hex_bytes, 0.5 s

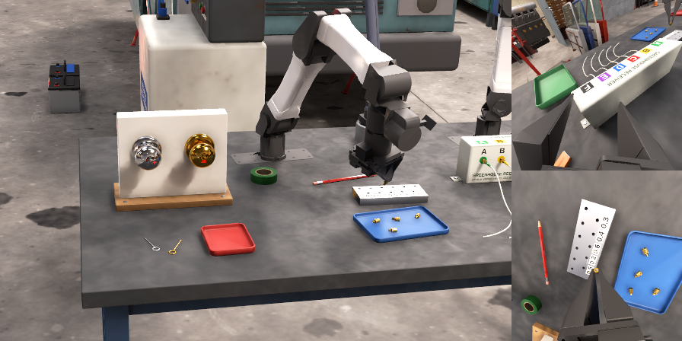R 305 710 1689, 1 97 24, 61 18 -77, 8. L 760 669 1947, -25 37 -89, -82 41 40, 75. Camera 1603, 1 39 92, 100 -3 0

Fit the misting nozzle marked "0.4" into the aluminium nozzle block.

82960587F6E9C2185DFFF800800800800800800000
